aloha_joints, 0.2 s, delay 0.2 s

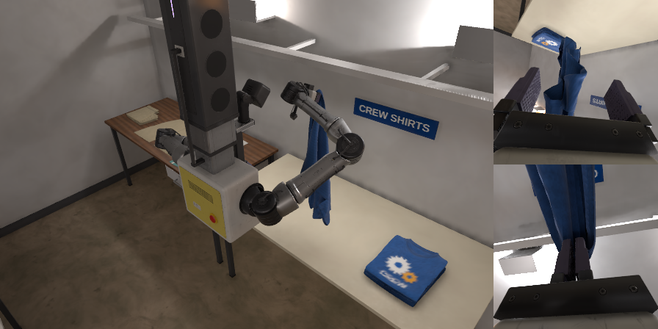R joints 115 24 -67 105 55 -102 70, 528 -67 876, 90 -1 -43, 1 100 0, 5. L joints 54 81 -78 144 56 -33 16, 354 221 420, 42 -61 -67, 82 57 0, 94. Torso joints 589. Base. Camera -673 -966 1529, 54 63 -55, 73 -68 -7
[0.935, 1.418, -1.354, 2.510, 0.977, -0.583, 0.272, 1.00, 2.004, 0.417, -1.177, 1.825, 0.966, -1.780, 1.219, 0.05, 0.589, 0.000, 0.000, 0.000]

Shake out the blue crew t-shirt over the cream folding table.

[0.936, 1.418, -1.354, 2.510, 0.977, -0.583, 0.272, 1.00, 2.005, 0.416, -1.178, 1.825, 0.965, -1.780, 1.220, 0.00, 0.589, 0.000, 0.000, 0.000]
